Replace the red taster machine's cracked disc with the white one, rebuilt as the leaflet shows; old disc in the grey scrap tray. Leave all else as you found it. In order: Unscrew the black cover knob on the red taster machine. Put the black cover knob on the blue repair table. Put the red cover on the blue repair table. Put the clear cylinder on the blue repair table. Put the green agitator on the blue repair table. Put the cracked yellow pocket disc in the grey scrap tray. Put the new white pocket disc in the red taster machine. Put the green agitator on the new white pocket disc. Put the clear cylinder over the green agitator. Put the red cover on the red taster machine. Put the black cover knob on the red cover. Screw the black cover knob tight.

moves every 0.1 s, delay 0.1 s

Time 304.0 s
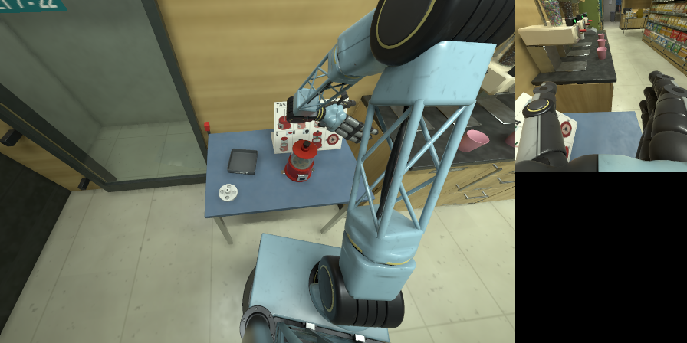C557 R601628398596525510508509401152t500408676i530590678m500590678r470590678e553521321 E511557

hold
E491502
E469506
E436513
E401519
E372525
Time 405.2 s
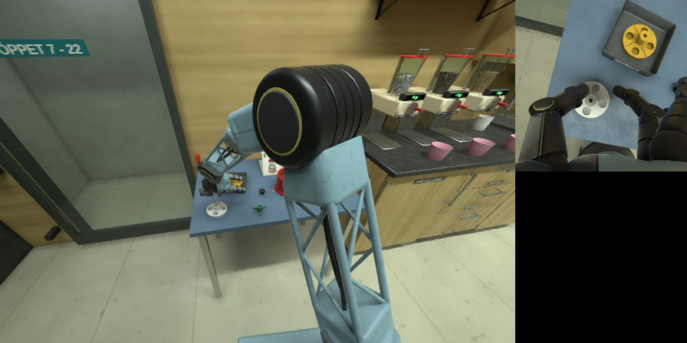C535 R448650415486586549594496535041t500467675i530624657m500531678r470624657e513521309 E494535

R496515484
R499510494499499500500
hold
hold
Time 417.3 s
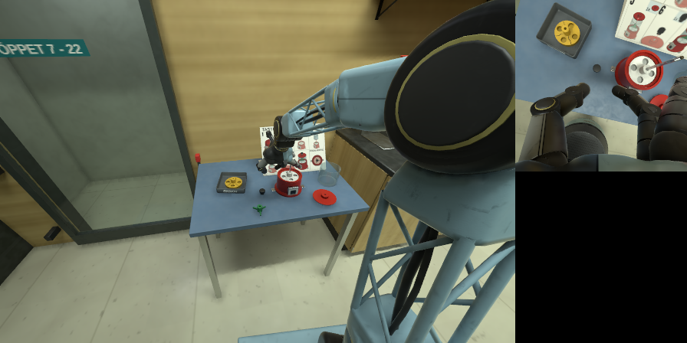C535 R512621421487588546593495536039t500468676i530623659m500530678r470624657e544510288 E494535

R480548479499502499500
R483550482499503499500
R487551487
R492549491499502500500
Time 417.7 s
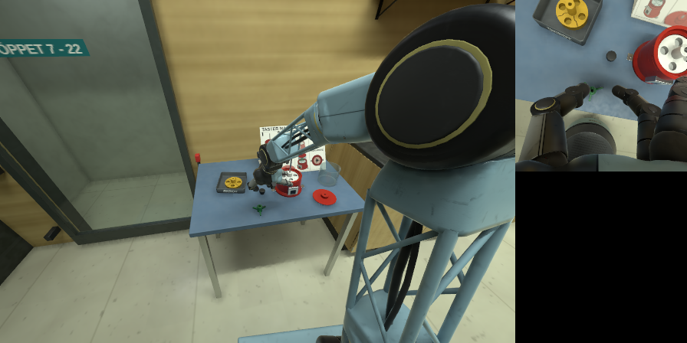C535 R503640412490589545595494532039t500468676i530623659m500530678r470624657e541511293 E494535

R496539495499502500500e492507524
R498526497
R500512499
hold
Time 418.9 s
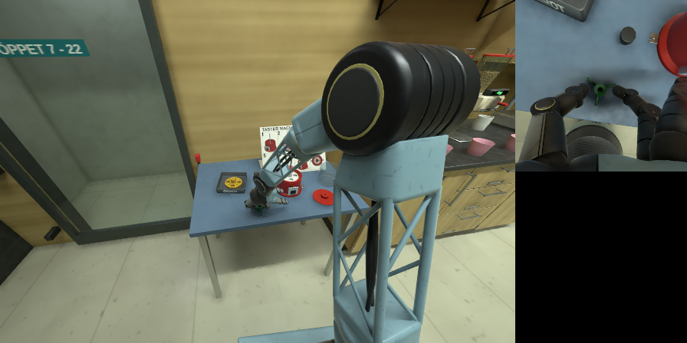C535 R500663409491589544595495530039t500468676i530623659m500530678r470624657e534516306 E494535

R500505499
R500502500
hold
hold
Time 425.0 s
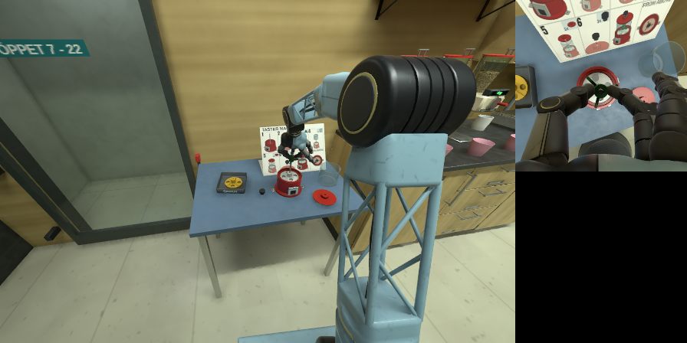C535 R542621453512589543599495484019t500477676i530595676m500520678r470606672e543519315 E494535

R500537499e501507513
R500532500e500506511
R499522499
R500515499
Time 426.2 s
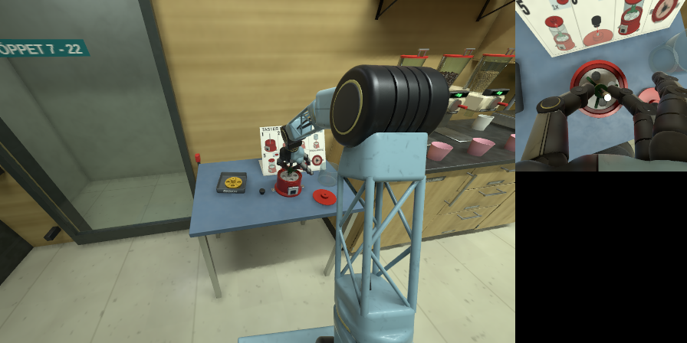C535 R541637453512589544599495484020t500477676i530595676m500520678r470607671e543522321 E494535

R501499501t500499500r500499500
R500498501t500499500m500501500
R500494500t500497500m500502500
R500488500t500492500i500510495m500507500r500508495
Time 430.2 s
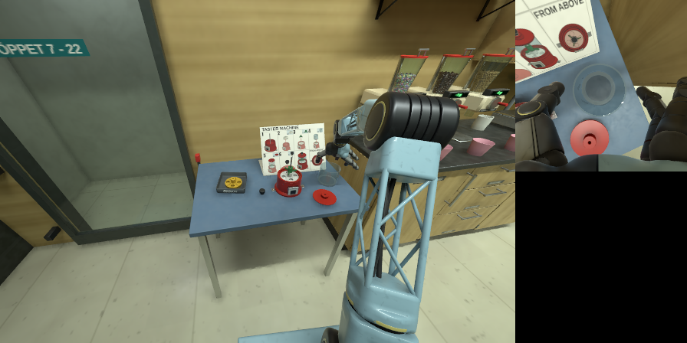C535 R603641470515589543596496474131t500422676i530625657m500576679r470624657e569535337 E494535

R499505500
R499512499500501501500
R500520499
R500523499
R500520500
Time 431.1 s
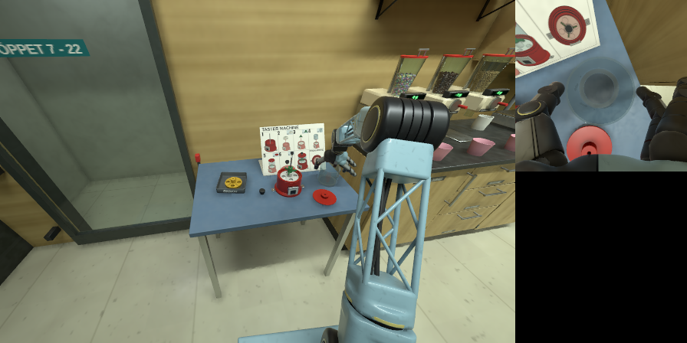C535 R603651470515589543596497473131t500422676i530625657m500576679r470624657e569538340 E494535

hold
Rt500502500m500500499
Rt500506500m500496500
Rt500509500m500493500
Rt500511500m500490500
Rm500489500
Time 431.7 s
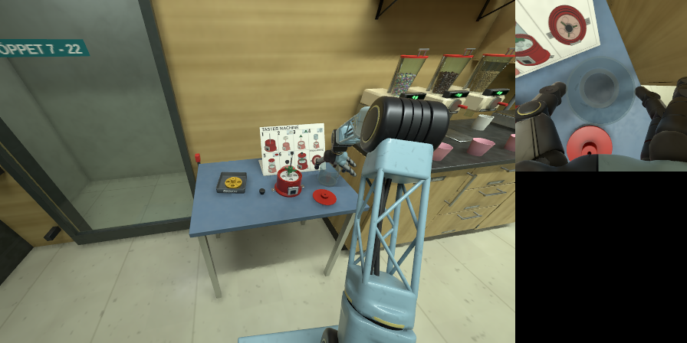C535 R603651470515589543596497473120t500428676i530625657m500571678r470624657e569538340 E494535

Rt500506500m500496500
Rt500494500
Rt500500501i500497503m500490501r500497503
Rt500506502i500493506m500480501r500494505
Rt500513501i500493506m500475500r500493506
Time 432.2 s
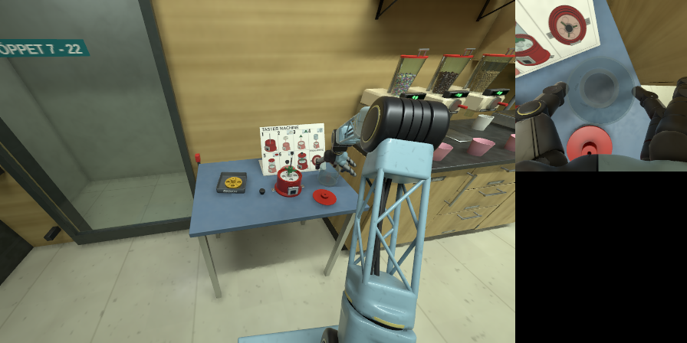C535 R603651470515589543596497473114t500429676i530624657m500566678r470624657e569538340 E494535

Ri500492506m500479500r500492506
Rt500518500i500492506m500476498r500492506
Ri500492506r500492506
Ri500492505m500475498r500492505
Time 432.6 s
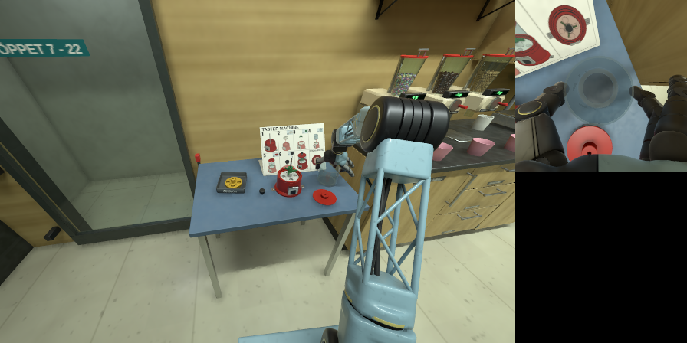C535 R603651470515589543596497473109t500430677i530615665m500562679r470615664e569538340 E494535

Ri500492505r500492505
Ri500492505r500492505
Rt500516501i500492505r500492505
R500498500r500492505
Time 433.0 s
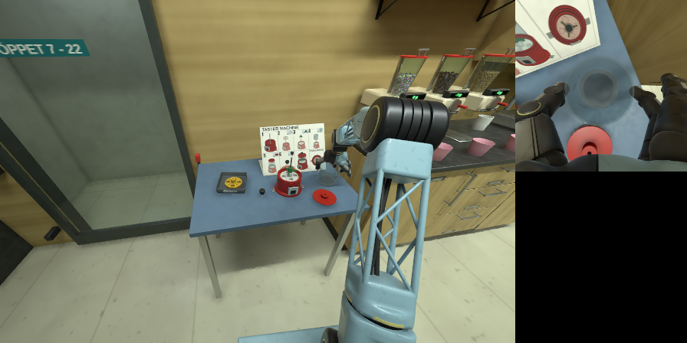C535 R603652470515589543596497473108t500431676i530606671m500562678r470606670e569538340 E494535

R500491500i500496502r500492504
R500482500500499500500
R498466499501497500500
R494453498500496500500i500499500r500498501
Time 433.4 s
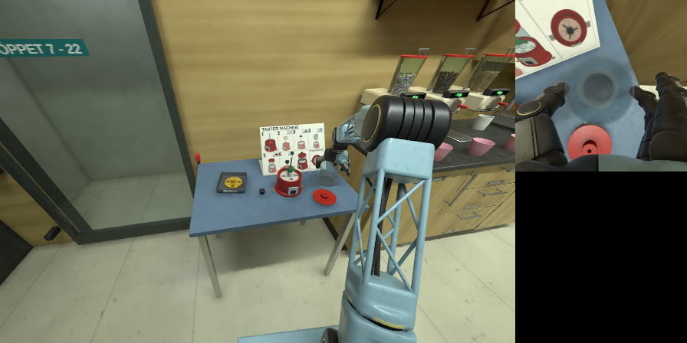C535 R603648470515589543596497473108t500430676i530599675m500562678r470597676e569537339 E494535

R488444497500496500500
R482443496500495499500i500498501e495484479
R477446494500495500500t500517501i500497501
R473447492500495500500
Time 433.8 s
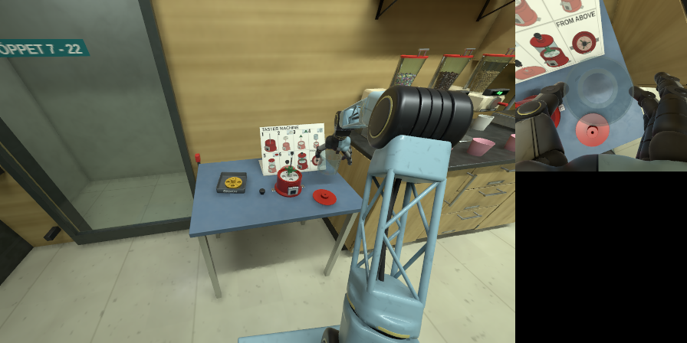C535 R598628468513589544598496479109t500430676i530598675m500562678r470595676e567531331 E494535

R467451491499495500500
R463454490499495500500
R460457489500495500500
R457460487500495500500
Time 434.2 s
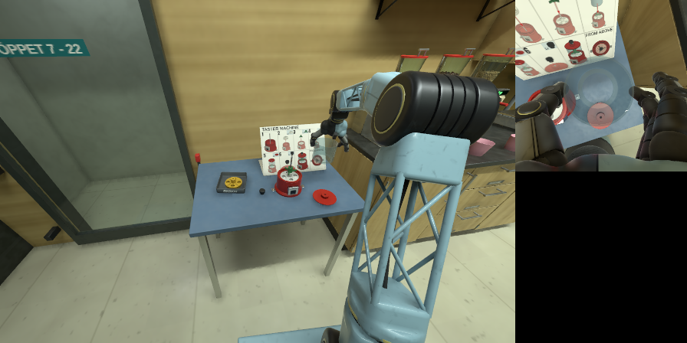C535 R586608465510589545599496486109t500430676i530595676m500562678r470595676e562524322 E494535

R453464487500495500500
R452468487499495500500
R450473486499494500500
R448479485500494500500
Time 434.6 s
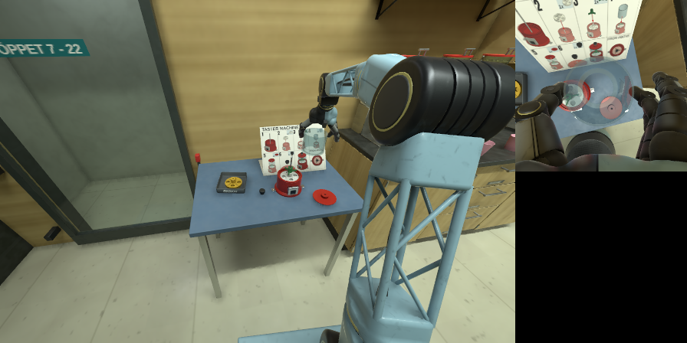C535 R567593460507589546600496493109t500430676i530595676m500562678r470595676e555519314 E494535

R448489485500495500500
R452501487500496500500
R468520491499497500500e497498496
R485536495499498501500
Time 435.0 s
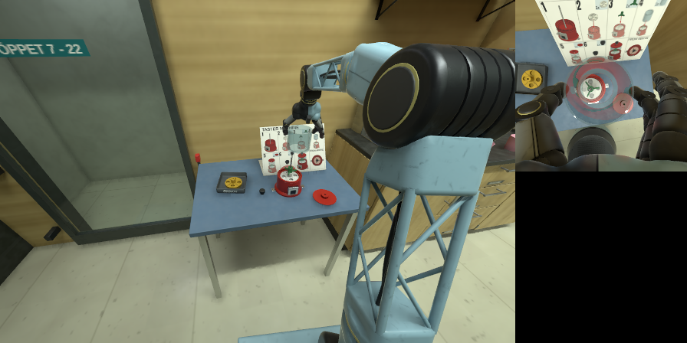C535 R546588454504589546600495500109t500430676i530595676m500562678r470595676e549516308 E494535

R497549498500498501500
R499556499
R499557499
R500555500
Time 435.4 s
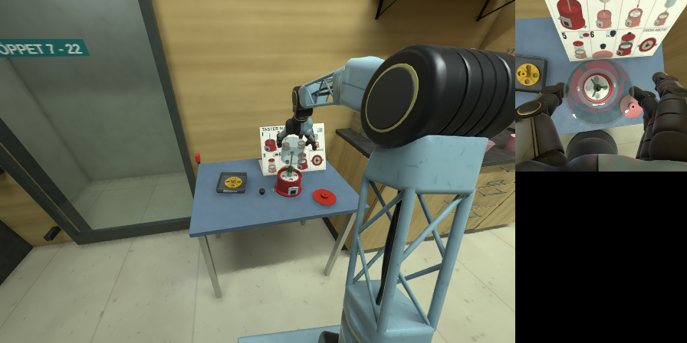C535 R542606453503589546600495503109t500430676i530595676m500562678r470595676e550517310 E494535

R500542499
R500527499
R500511499
R500504499
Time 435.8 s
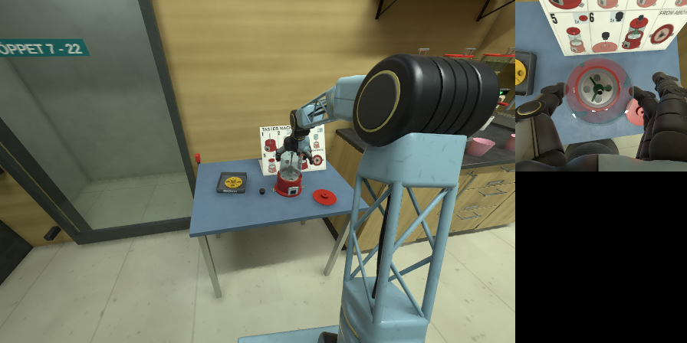C535 R542624453503589546600496503109t500430676i530595676m500562678r470595676e550519315 E494535

hold
hold
hold
R500501500
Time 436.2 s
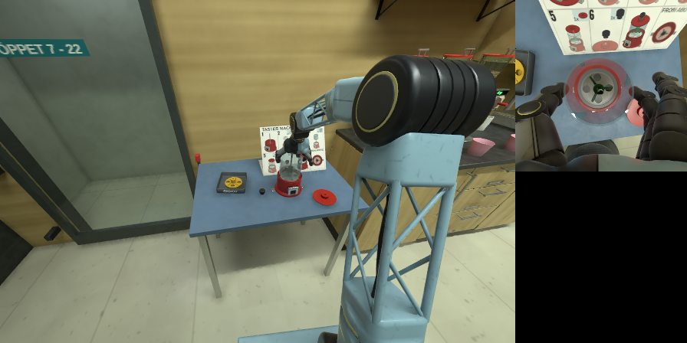C535 R542625453503589546600496503109t500430676i530595676m500562678r470595676e550519315 E494535

R501503500
R501506500
R501507500
R500507499
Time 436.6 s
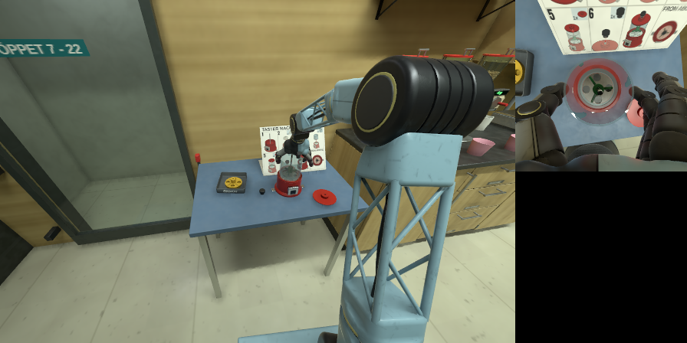C535 R542627453503589546600496503109t500430676i530595676m500562678r470595676e550520316 E494535

R500506499
R500503499
R500501500
hold
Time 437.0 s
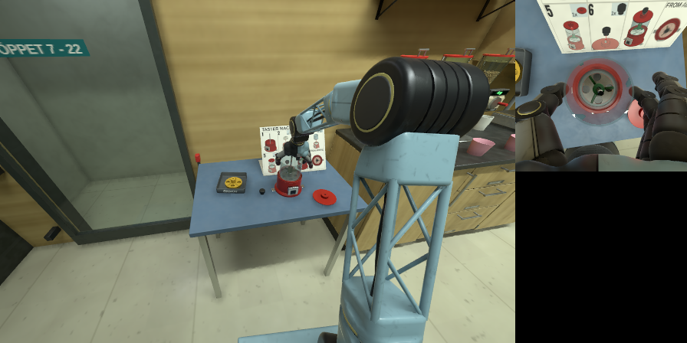C535 R542629453503589546600496503109t500430676i530595676m500562678r470595676e550520316 E494535

hold
Rt500509501m500488500
Rt500501500m500500501
Rt500499500m500501500
R500499500t500499500
Rt500499500m500499500
R500498500500499500500t500499500m500501500
R500498500t500495501i500502499m500504500r500502499
R500496500t500492501i500515492m500509500r500515492
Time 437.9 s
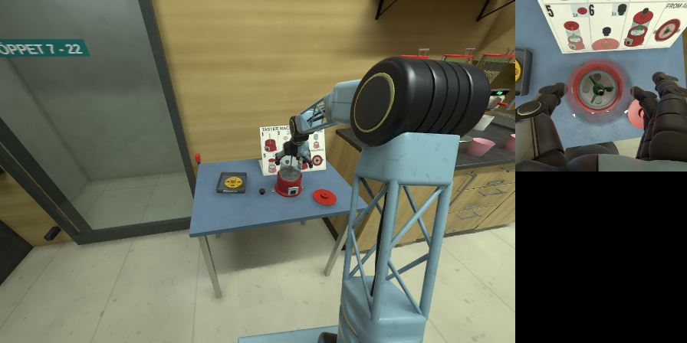C535 R542629453502589546600496503114t500427676i530595676m500565678r470595676e550520316 E494535

R500490500t500492500i500520489m500510500r500522487
R500480500i500520488r500523485
R500465500i500515489
R500455500t500500499i500510492m500501500r500510492
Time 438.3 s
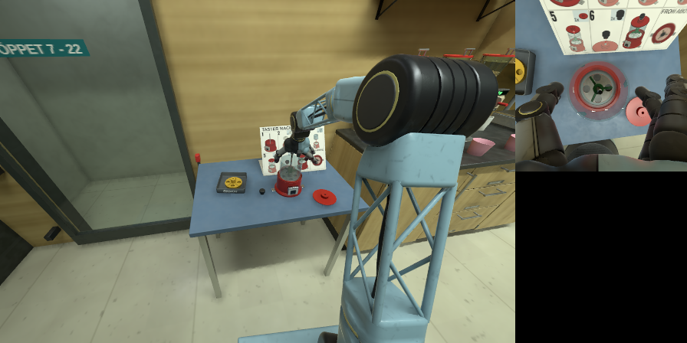C535 R542623453502589546600496503131t500420676i530615665m500574678r470616664e550519315 E494535

R500459500t500501500i500507494r500506495
R500472500t500503500i500504496
R500487501t500503500
Rt500503500i500502498r500501499
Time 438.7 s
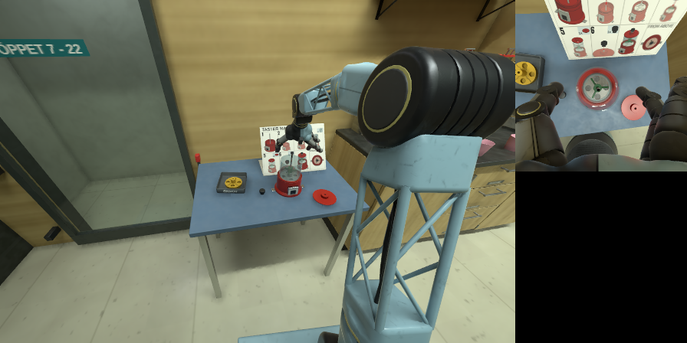C535 R542609452502589546600496503131t500420676i530622659m500575678r470624658e549517310 E494535

Ri500505496
Ri500505496
R500499500m500499500
R500496500t500504500m500496500e504500500
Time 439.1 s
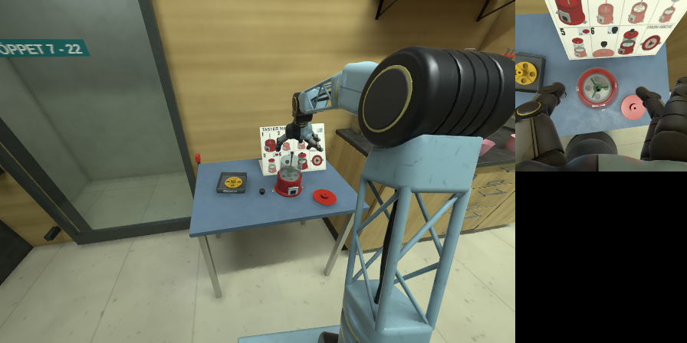C535 R542608453502589546600496504128t500423676i530624657m500575678r470624657e549517310 E494535

R502493499t500507500m500492500
R508487497500501500500t500510500m500490500
R513483494499502500500t500510500m500489500
R520481491499503500500t500508500m500489500
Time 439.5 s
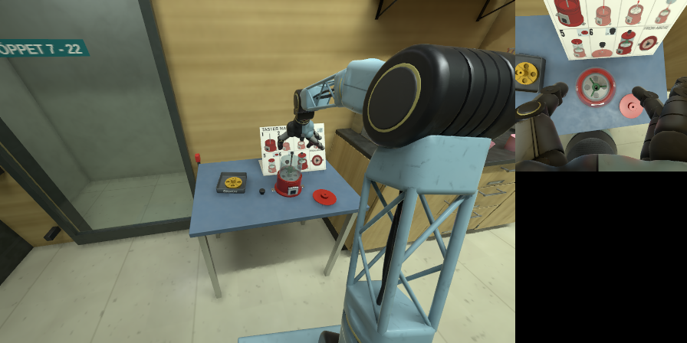C535 R544604452503589546600496503113t500430676i530623658m500566678r470624657e550517309 E494535

R527484488499503500500t500506500m500489500
R531488486500503500500t500506500m500489500
R533493484499503500500t500507500m500488500
R533500484499503500500t500508500m500488500
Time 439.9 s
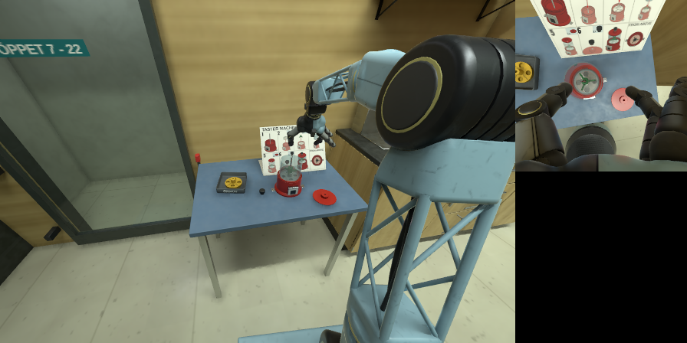C535 R555599447505589545600496499093t500437676i530623658m500553678r470624657e551515303 E494535

R533504485499503500500t500509500m500488500
R532510485499503500500t500509500m500488500
R530515487499503500500t500509500m500495500
R528521487500503500500t500509500m500495500
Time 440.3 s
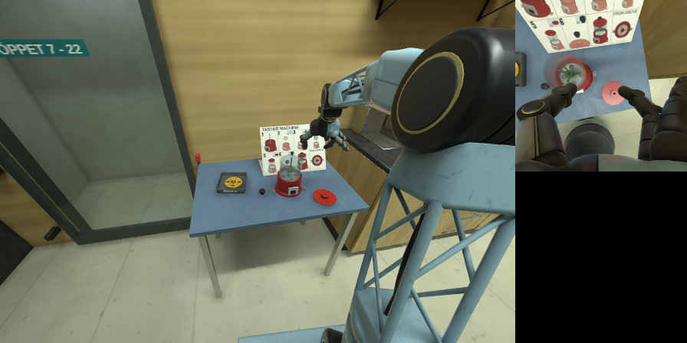C535 R568601440506590544600496494070t500446676i530623658m500540678r470624657e553513299 E494535

R525524488500503500500t500510500
R522527489499503500500t500511500
R519530491499503499500t500502499i500501499m500496499
R516533493499503499500t500505499i500499501m500489498r500496503
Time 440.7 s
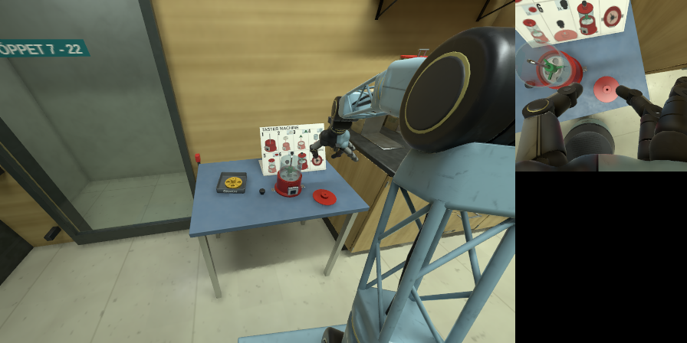C535 R578611436508590543599496490057t500457676i530623658m500537678r470624657e555513298 E494535

R513533493500504500500t500502500i500501499m500499500r500501500
R512534494500504500500t500501500i500502498m500501500r500501499
R510535495500503500500t500504500m500506501
R508536497499503500500
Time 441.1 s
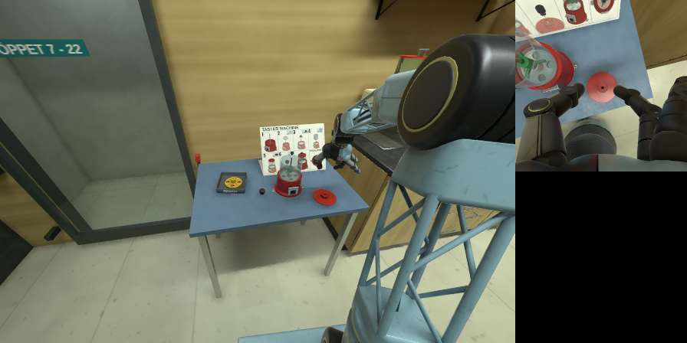C535 R584625433510590542599496485052t500458676i530623659m500533678r470624657e557514301 E494535

R507536497499503500500t500503500i500503497
R505536497499503500500e507507515
R504536497500503500500
R503536498500503500500
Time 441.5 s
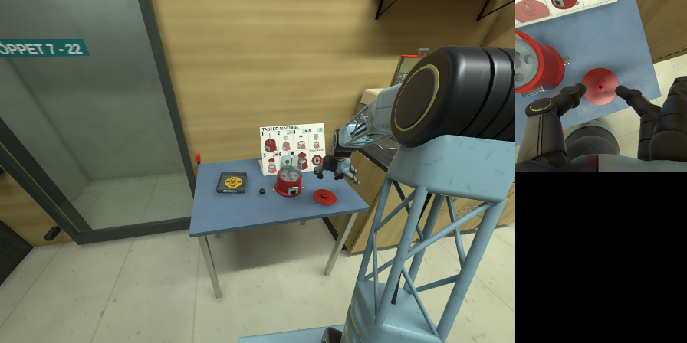C535 R587640432512591541598496481051t500461676i530622659m500536678r470625657e559517307 E494535

R501536499500503500500
R501531499
R502525499500502500500
R500518499500502500500
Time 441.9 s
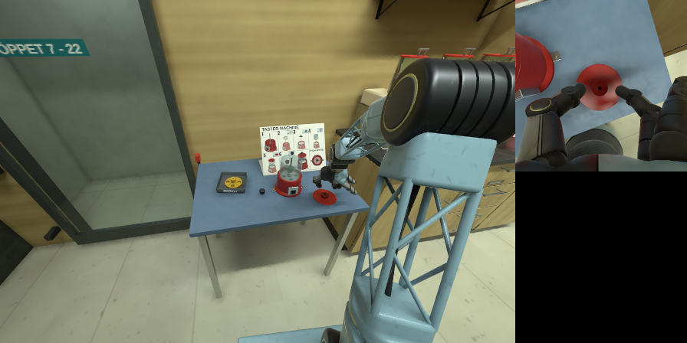C535 R588654431513591540598496478051t500461676i530622659m500536678r470625657e560520314 E494535

R499513500
R500506500
R500502500
hold
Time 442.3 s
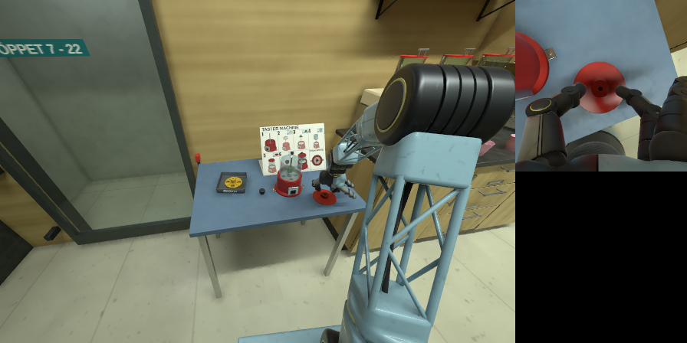C535 R587658431513591540597496477051t500461676i530622659m500536678r470625657e560522318 E494535

hold
R500504500
R500509501
R500515501499500499500
R501516501
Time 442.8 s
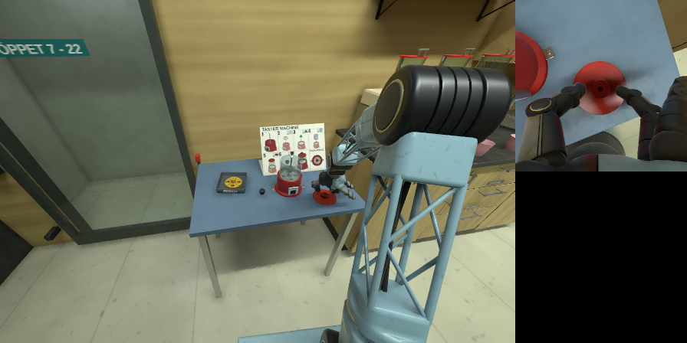C535 R587661432513591540597496477051t500461676i530622659m500536678r470625657e560522319 E494535

R500513500500501500500
R500510500
R500506499500500500500
R500502500
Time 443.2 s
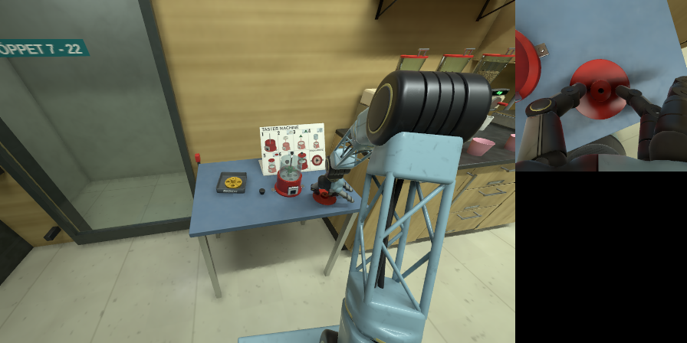C535 R587666432514591539597496476051t500462675i530622659m500536678r470625657e559524323 E494535

hold
hold
Rt500503500i500503498m500496500
Rt500506500m500493500
Rt500510500m500490500
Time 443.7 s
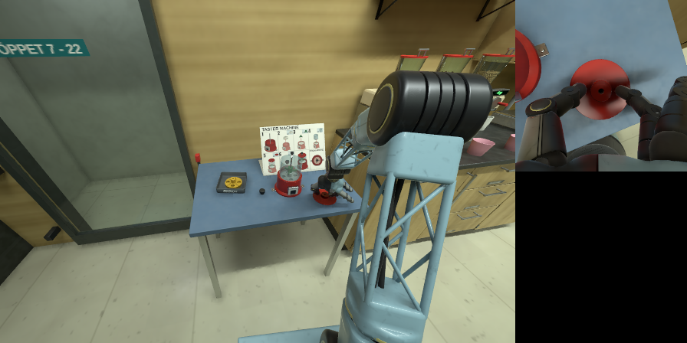C535 R587666432514591539597496476049t500462675i530623658m500535678r470625657e560524323 E494535

Rt500501500i500501499m500498499
Rt500505499i500497502m500492498r500497503
Rt500508498i500493506m500486496r500493506
Rt500513497i500493506m500481494
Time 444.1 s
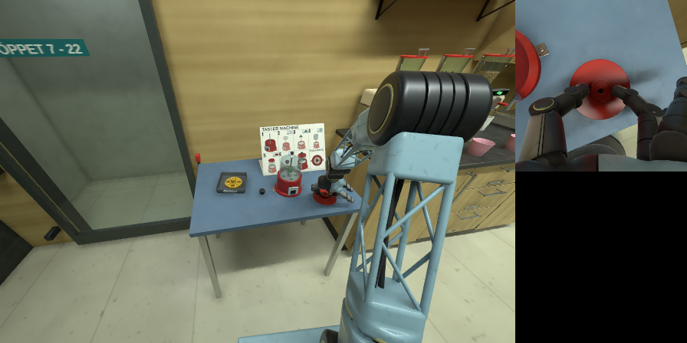C535 R588666432514591539597496476038t500467675i530623658m500529677r470624658e560524323 E494535

Ri500492506r500492506
Ri500492506m500483494r500492506
Rt500511497i500492506r500492506
Ri500492505r500492505
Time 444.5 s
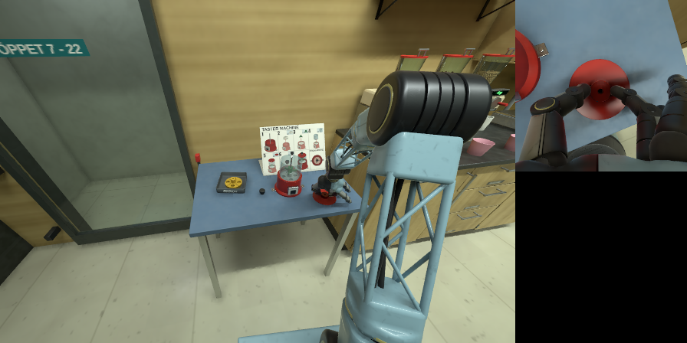C535 R588666432514591539597496476033t500470675i530613666m500526677r470614665e560524323 E494535

Ri500492505r500492505
Ri500492505r500492505
Ri500492505r500492505
Ri500492504r500492505
